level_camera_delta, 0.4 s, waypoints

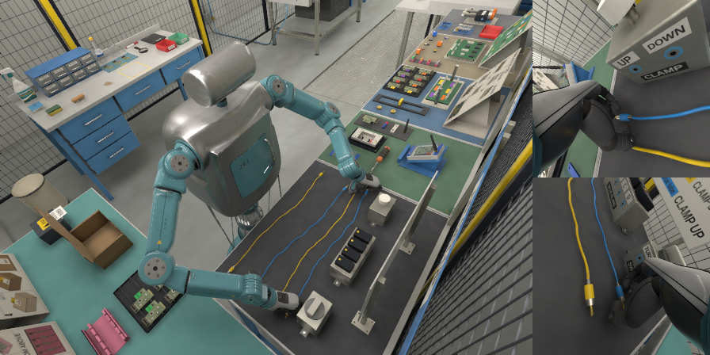R -56 1055 311, -2 99 -17, 100 3 5, 17, tips 17 25 107, 17 69 107, 6 43 74. L 318 1055 806, -4 98 17, -100 -3 -4, 17, tips 17 -24 106, 17 -69 107, 6 -43 74. Base. Camera 1056, -9 74 66, 99 13 0

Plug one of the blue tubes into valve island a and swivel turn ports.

R500505499499500501491t501505500i501492501m500500500 L500504499500500500491t501495500i501508500m500500500 B500500500
